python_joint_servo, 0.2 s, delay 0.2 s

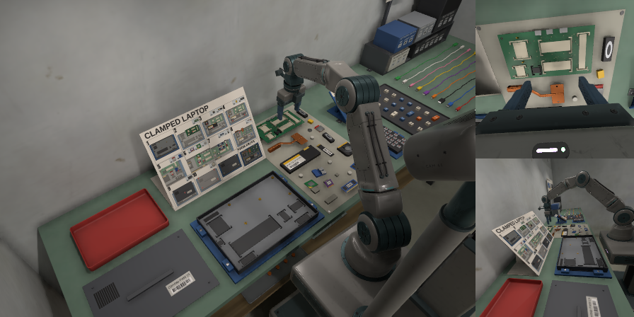R joints 21 42 9 70 -6 67 -15, 660 -167 104, 2 1 -100, 5 -100 -1, 84. Torso joints 440. Base. Camera -131 597 986, 58 -37 -73, -56 -83 -2
arm.servo_j([0.369, 0.735, 0.163, 1.230, -0.105, 1.171, -0.262])
arm.gripper.move(0.084)
torso.move(0.440)
base.move(0.000, 0.000, 0.000)

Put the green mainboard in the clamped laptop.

arm.servo_j([0.346, 0.882, 0.152, 1.082, -0.115, 1.184, -0.261])
